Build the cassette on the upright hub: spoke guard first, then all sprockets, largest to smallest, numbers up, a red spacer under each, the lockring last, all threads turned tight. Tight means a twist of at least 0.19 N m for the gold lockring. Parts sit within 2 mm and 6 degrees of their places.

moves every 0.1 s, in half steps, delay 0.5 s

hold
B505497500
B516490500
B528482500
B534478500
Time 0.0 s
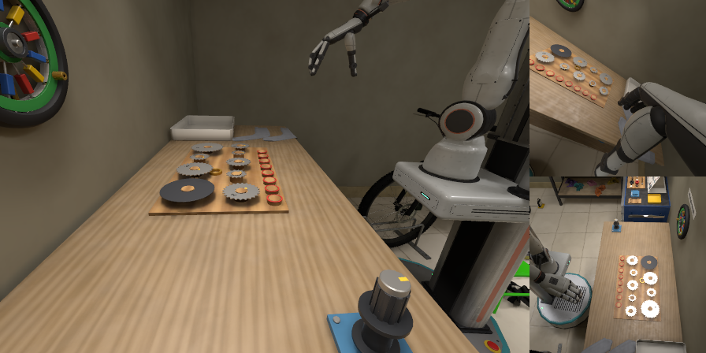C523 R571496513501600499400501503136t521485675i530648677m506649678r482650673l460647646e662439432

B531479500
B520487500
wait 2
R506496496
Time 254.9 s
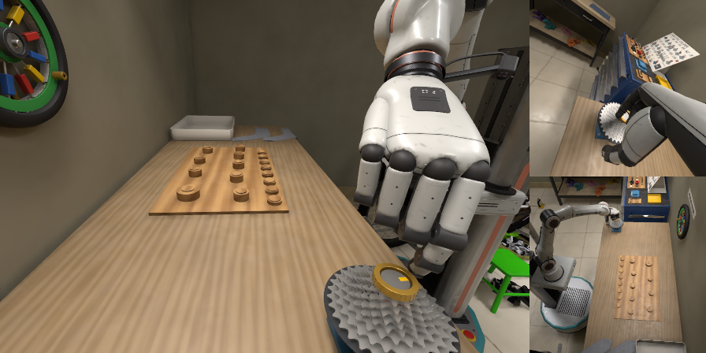C523 R547548310500600500473501404047t522516677i523607677m509562605r486557594l470555584e616449417

R488498548i500495501
R508500548i500493501
R529500542i501490501
R545500526i503489501
R556502504i504491500
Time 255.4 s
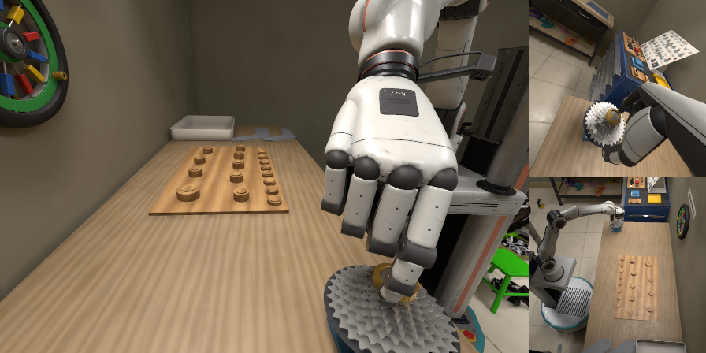C523 R536548308500600501473501404057t521516676i520626677m509562605r486557594l470555584e609454412

R551502480i504496500
R538502463i503501500
R514500456i501503500
R494500453i501508501
R471500462i499510501
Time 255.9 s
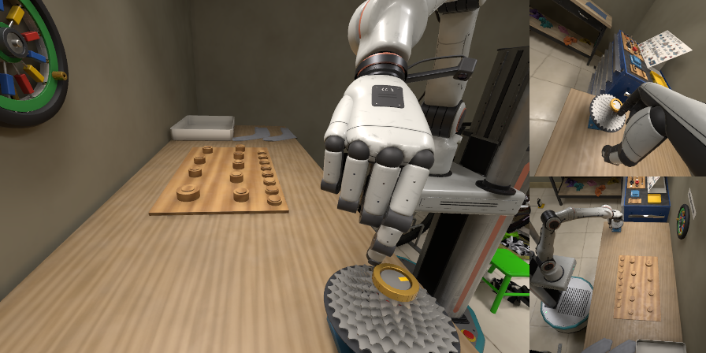C523 R540548318499600499472499404051t521516676i519614678m509562605r486557594l470555584e614449419

R453500478500500500500i498512500
R452496484t500505499i497497491
R468490478t500509492i497498498
R485478471t500508491i499503502
R496468476t500505491
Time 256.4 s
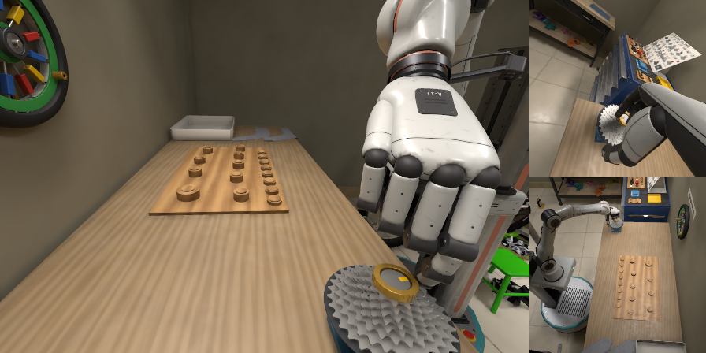C523 R546548307500600501474501404048t522516677i525610678m509562605r486557594l470555584e615450415

R499468488t500503492i500503502
R502474496t502510488i501485493
R502482501t501504493i501484482
R502492501t499499499i500492488
hold
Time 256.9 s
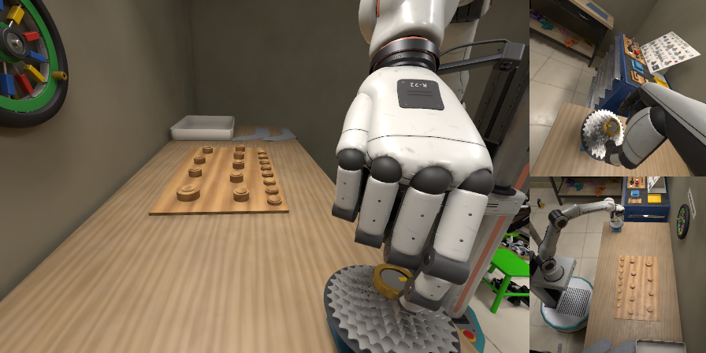C523 R538545300501600501473501404044t522525669i521619677m509562605r486557594l470555584e608456408

Rt500500497i501497493
Rt503501496
hold
Rt501500498
hold
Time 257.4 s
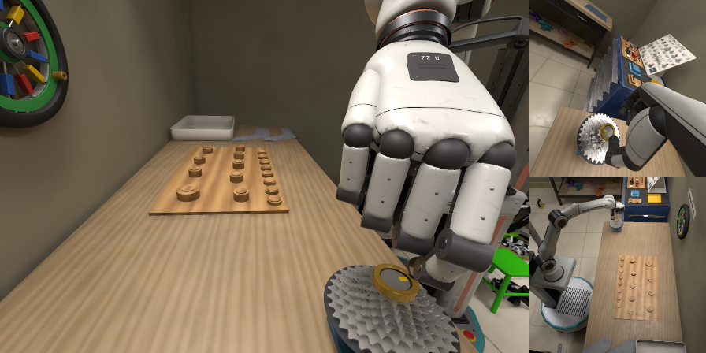C523 R537541299500600501473501404032t522530659i522606664m509562605r486557594l470555584e609456408

hold
Rt499501500
hold
hold
R501522503
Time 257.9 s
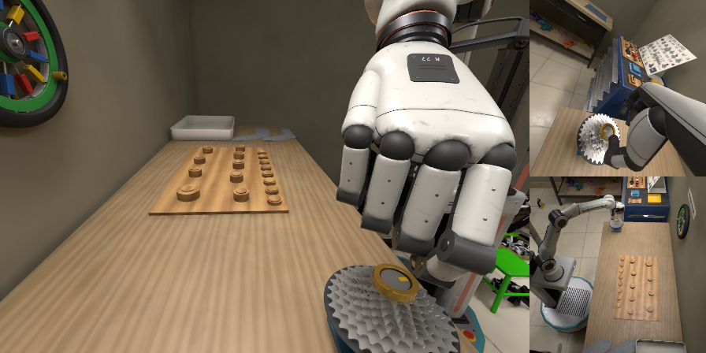C523 R537541299500600501473501404029t524531655i523602657m509562605r486557594l470555584e609456408

R499546502
R497562501
R497554501
R501534503
R502510501
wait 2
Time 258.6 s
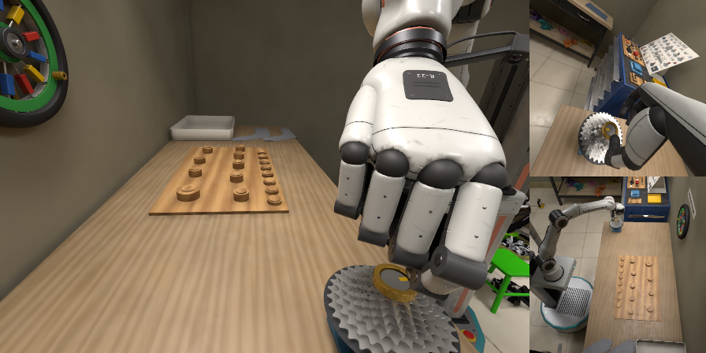C523 R537546299501600501473501404028t523532655i523602657m509562605r486557594l470555584e608457407

Rt501505500i500497500
R501498503t502511500i501491500
Rt501513500i501488500
Rt500500499i500499499
R502500501t500505497i501495497m500500498r500500498l500501499
Rt501512494i502489494m500499495r500500496l501500496
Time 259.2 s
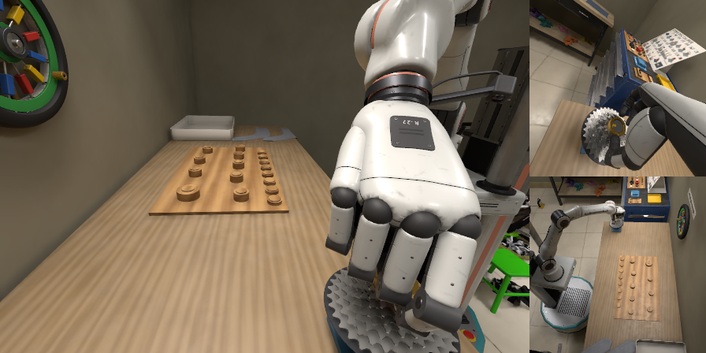C523 R537554299500600501473501404028t523532655i523602657m509562605r486557594l470555584e606459406

R502498501500504500500t502518494i503485494r500500496l501501496
R502498501500520500500m500500495r500500496l501501496
R504498502500536500500t502518494i503485494m500500496r500500496l501501496
R504498502500542500500m500500496r500501496
R502498501499542502500m500500496r500501496l500501497
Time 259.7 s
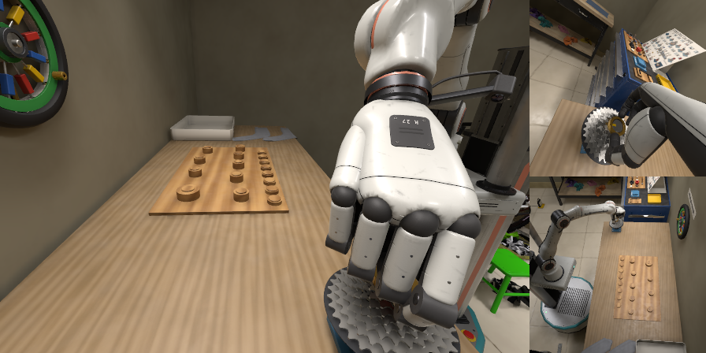C523 R537554299500600501473501404022t524536655i524597656m509562605r486557593l470555584e606459406

R502498501499534502500m500500496r500501496l500501497
R502498501501518503500t505518494m500500496r500501496l500501497
Ri501486495m500500496r500501496l500501497
hold
Rm500502498r499502498l500501498
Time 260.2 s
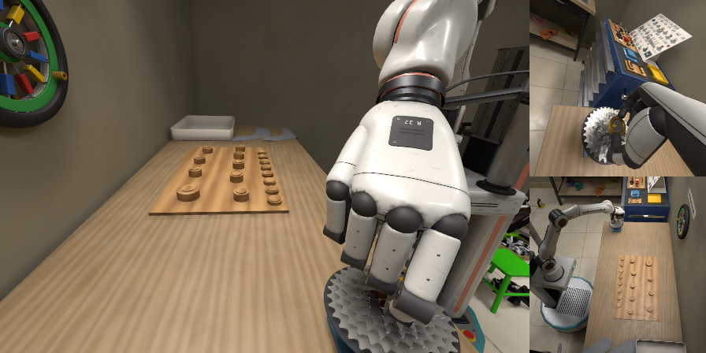C523 R537554299501600501452501412019t522538654i525595655m509562597r486557587l471557578e610457406

R502500501500506500500
R502500501500518500500
R502500501500528500500
R502500501500532500500
R502500501500526500500t507518493m500500499r500501499
